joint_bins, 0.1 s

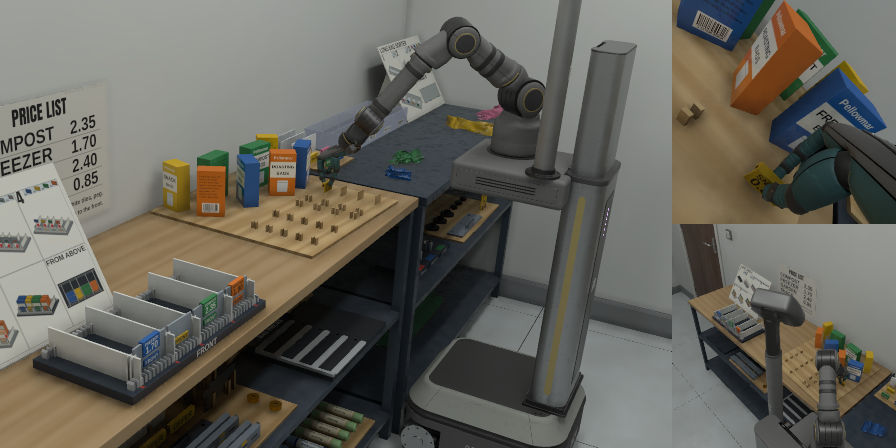R joints -51 47 -15 98 -61 16 101, 495 273 38, 0 0 -100, 100 -3 0, 1, tips 13 29 105, 13 49 105, 5 37 62. Torso joints 578. Base. Camera -471 2207 757, 40 -84 -36, -89 -45 6

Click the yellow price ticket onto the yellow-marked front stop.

130 125 130 129 129 130 125 0 128 128 128 128 128 128 128 128 128 128 128 128 128
